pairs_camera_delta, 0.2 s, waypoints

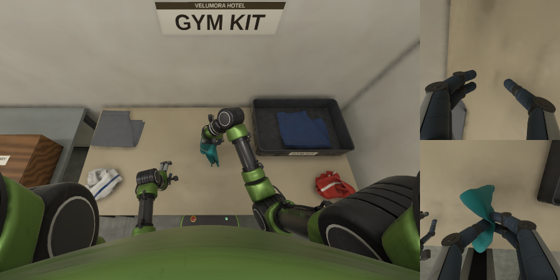R 15 10 839, 4 34 94, 98 -21 3, 0, tips 0 -8 143, 12 8 145, -12 9 146. L -220 160 959, 10 -29 95, 11 95 28, 48, tips 0 33 145, 12 -32 147, -12 -31 146. Base. Head 0 64. Camera 1028, 0 -44 -90

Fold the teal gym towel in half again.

R: position x=+10 y=-17 z=-13 rotation rx=+8.2 ry=-3.4 rz=-14.5 thumb thumb_x=+0 thumb_y=+28 thumb_z=-18 index index_x=+0 index_y=-22 index_z=-11 middle middle_x=+0 middle_y=-24 middle_z=-13 | L: position x=+14 y=-13 z=-20 rotation rx=+1.4 ry=+6.9 rz=-9.6 grip=+1 thumb thumb_x=+0 thumb_y=+0 thumb_z=+0 index index_x=+0 index_y=+0 index_z=+0 middle middle_x=+0 middle_y=+0 middle_z=+0 | base forward=+0 left=+1 turn_left=+0.0
